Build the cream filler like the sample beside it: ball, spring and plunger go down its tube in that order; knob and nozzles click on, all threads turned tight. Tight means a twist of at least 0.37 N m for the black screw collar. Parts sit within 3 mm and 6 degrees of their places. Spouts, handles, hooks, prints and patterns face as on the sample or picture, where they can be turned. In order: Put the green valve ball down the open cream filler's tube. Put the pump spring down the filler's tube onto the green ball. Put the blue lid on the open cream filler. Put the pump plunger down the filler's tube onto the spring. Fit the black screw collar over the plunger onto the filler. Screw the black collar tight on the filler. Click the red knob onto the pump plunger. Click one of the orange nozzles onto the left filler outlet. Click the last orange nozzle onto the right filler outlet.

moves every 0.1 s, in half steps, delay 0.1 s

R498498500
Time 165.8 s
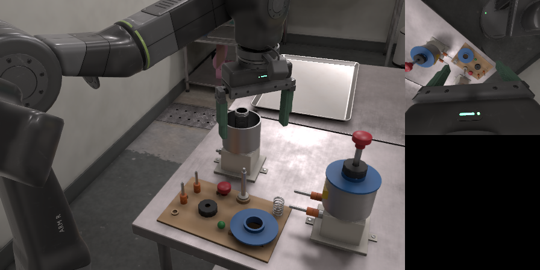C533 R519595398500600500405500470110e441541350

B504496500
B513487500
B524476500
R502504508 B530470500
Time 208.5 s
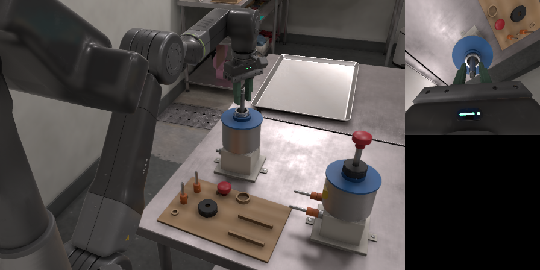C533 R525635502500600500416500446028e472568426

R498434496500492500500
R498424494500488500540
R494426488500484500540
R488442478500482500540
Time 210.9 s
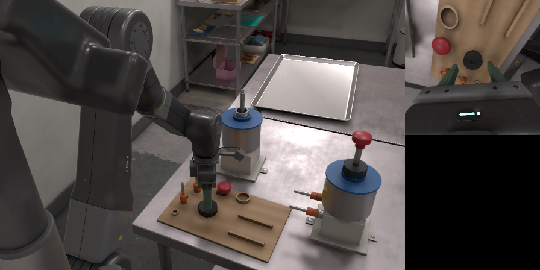C533 R497685449500600499499499400070e461552406

R498506500
hold
hold
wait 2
R498518496
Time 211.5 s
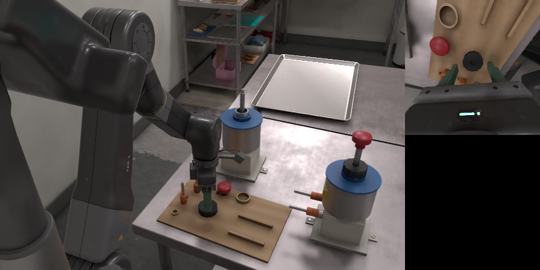C533 R497686449500600500499500400070e461553407

R498538496
R498538498
R498526498
R498512498
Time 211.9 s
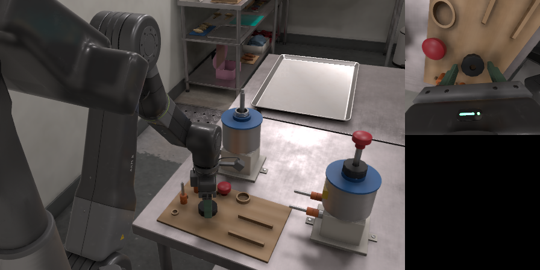C533 R497693449500600500499500400070e463556412

hold
R498500498
R498500498502498498475
hold
R498498498500500500500
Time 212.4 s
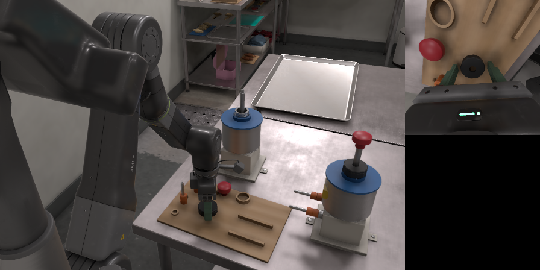C533 R496694449500600500500500400070e463556413

hold
hold
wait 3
R500478498
R500454498500496500500
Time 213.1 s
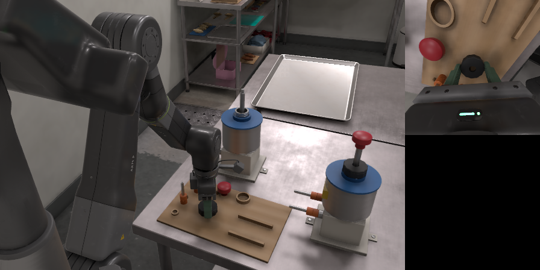C533 R496694449500600500500500400054e463556413

R498428500500490500500
R500412502500484500500
R508402514500480500500
R516400530500476500500
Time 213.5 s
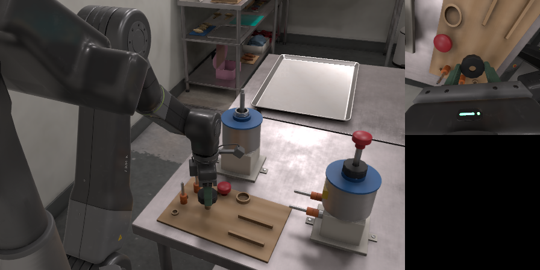C533 R497677450500600500509500400054e458549399

R525408548500474500500
R531416558500474500500
R535422564500474500500
R537422566500472500500
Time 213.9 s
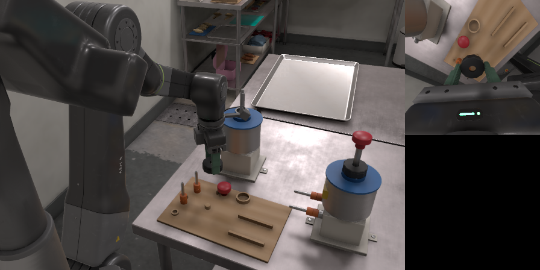C533 R503657461500600500528500404054e458548398

R537422566500472500500
R535422566500474500500
R535422566500474500500
R535422564502474500500
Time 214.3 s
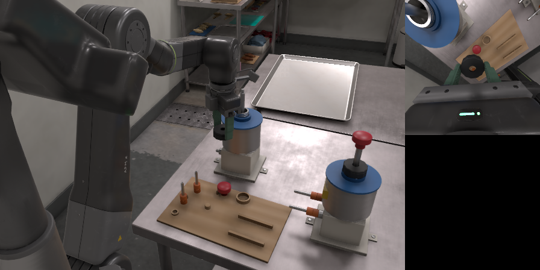C533 R510642474500600500545500411054e460551403

R535422564502474500500
R535422564500474498500
R535424564500474498500
R533430562500474500500
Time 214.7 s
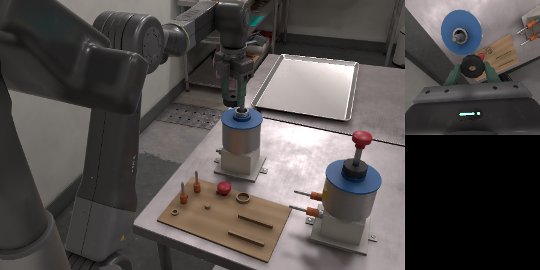C533 R519623490500600500564499423054e467559416

R527456552502476500500
R520488538502478500500
R512512522500484500500
R506526510500488500500
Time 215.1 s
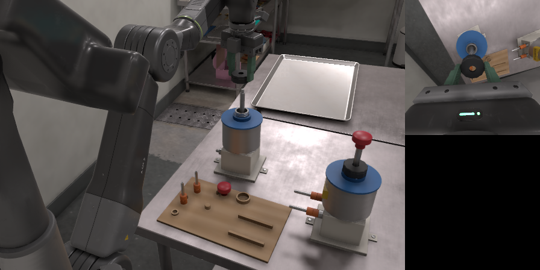C533 R524616501500600500577500436054e472568426

R502524502
R500514498502498500500
R498506498
hold
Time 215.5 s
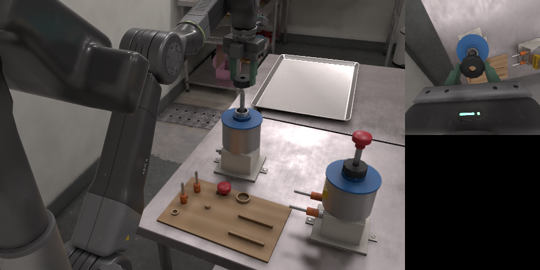C533 R525621502500600500579500439054e472568426

hold
hold
hold
R500512496
R500528496
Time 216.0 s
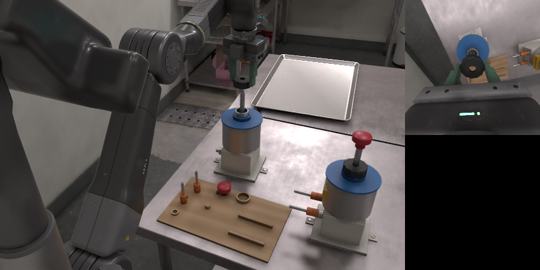C533 R525621502500600500579500439054e472568426

R498538496
R498540498
R498532498
R500524496
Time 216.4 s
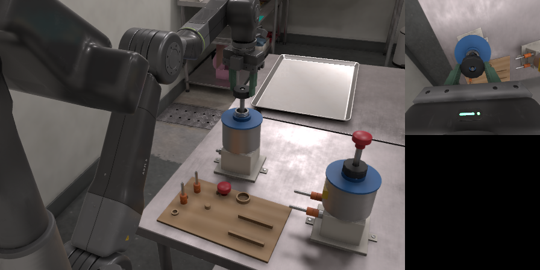C533 R525630502500600500579500439054e472568426

R500510496
R498502496
hold
hold
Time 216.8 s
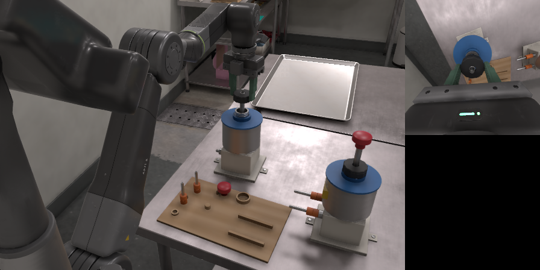C533 R525633502500600500579500439054e472568426

R498518498
R498540498
R498542498
R498532498
R498524498
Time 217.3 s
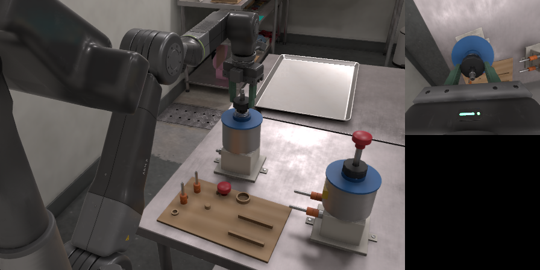C533 R525639502500600500579500439054e472569426

R500516498
R500508498
hold
hold
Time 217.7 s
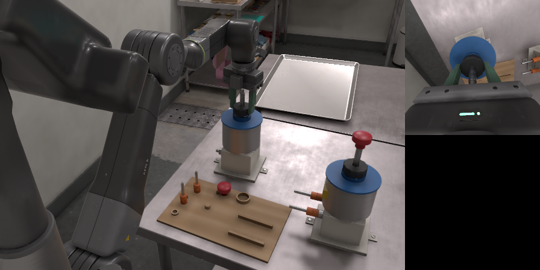C533 R525643502500600500579500439054e472569427

R498500498500546500500
R498500498500592500500
R498500498500608500500
R498500498500610500500
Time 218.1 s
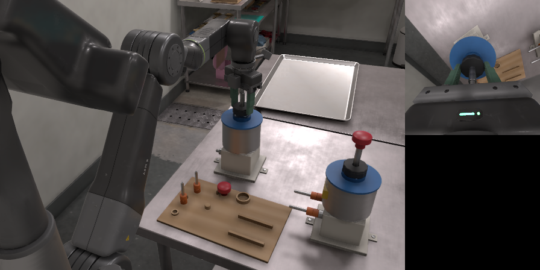C533 R525643502500600500545500411054e472569427

R500500498500610500500
R500500498500610500500
R500500498500610500500
R500500498500610500500
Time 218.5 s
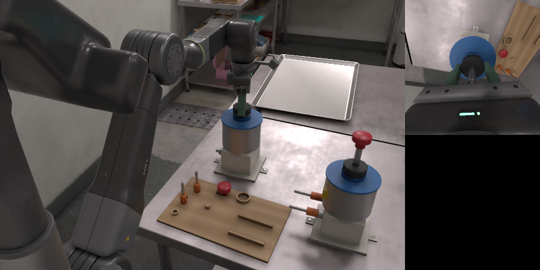C533 R525644502500600500465500406054e472569427

R500500498500610500500
R500500498500610500500
R500500498500612500500
R500500498500612500500
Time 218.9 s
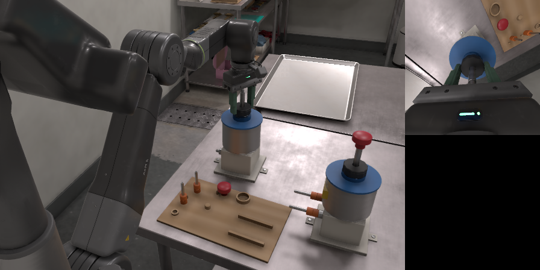C533 R525644502500600500407500463054e472569427

R500500498500610500500
R500500498500610500500
R500500498502610500500
R500500498502610500500
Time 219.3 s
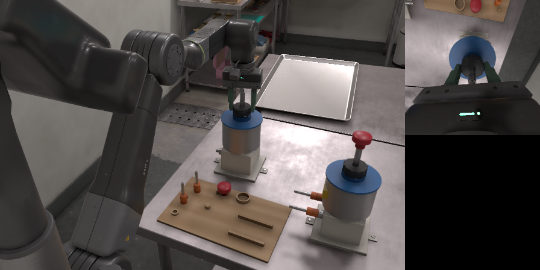C533 R525644502500600500411500545054e472569427

R500500498500610500500
R500500498502610500500
R500500498502610500500
R500500498502610500500
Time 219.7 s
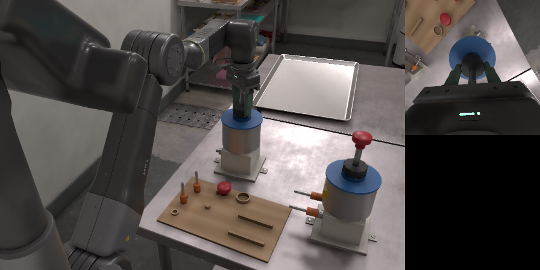C533 R525644502500600500463500593054e472569427

R500500498502612500500
R500500498502612500500
R498500498500610500500
R498500498500610500500
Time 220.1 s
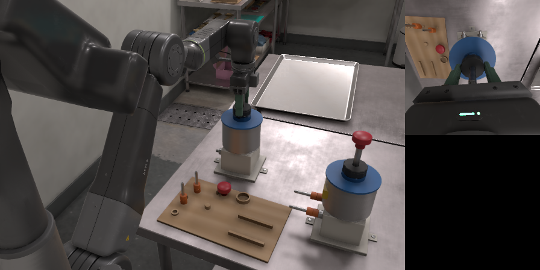C533 R525644502500600500554500584054e472570427

R498500498502610498500
R500500498500610498500
R500500498500610500500
R500500498500602498500
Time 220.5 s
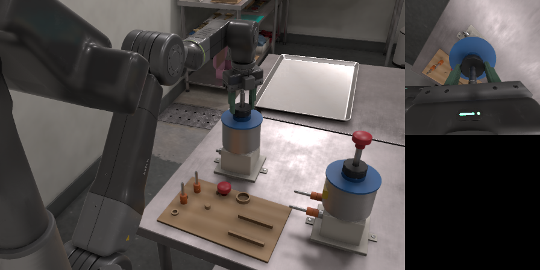C533 R525644502500600500599500517054e472570427

R498500498500564498500
hold
R498500498500504500500
hold
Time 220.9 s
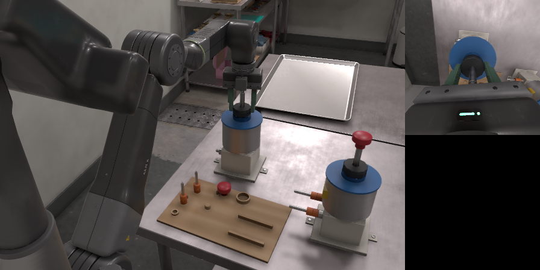C533 R525644502500600500598500478054e472570427

hold
R498500498500498498510
R498500498500498498509
hold
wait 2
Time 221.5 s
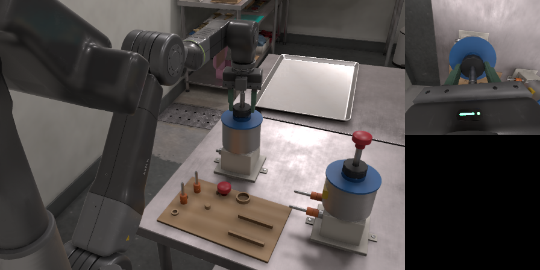C533 R525644502500600500597500478059e472569427

hold
R500496496502492500500
R500496498500454500500
R500498498500412500500
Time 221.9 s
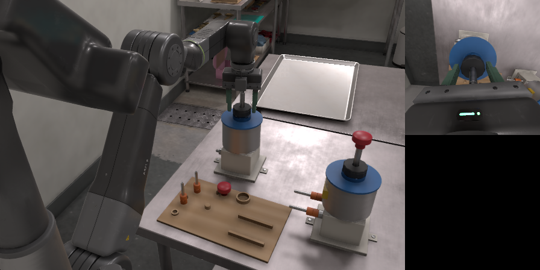C533 R525644502500600500598500480063e472569427

R498498498500394500500
R498496496500390500500
R498496496500390500500
R498498498500390500500
